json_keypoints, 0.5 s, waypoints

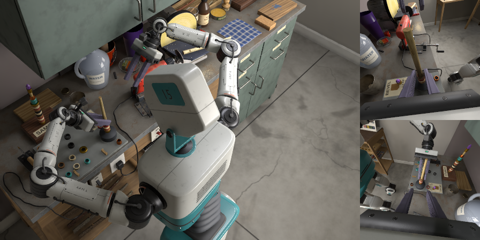R 489 -194 257, 6 66 -75, 100 -8 0, 44. L 511 -37 123, -7 -71 -70, -100 10 0, 28. Base. Camera -377 598 1436, 38 -50 -78, -78 -63 2
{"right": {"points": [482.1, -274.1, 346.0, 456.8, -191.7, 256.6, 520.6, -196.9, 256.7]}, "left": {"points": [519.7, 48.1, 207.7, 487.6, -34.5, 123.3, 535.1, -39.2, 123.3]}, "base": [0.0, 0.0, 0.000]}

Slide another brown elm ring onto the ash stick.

{"right": {"points": [481.9, -274.1, 346.0, 456.6, -191.7, 256.6, 520.4, -196.9, 256.7]}, "left": {"points": [520.1, 47.5, 198.2, 482.6, -34.1, 113.5, 540.1, -39.7, 113.2]}}
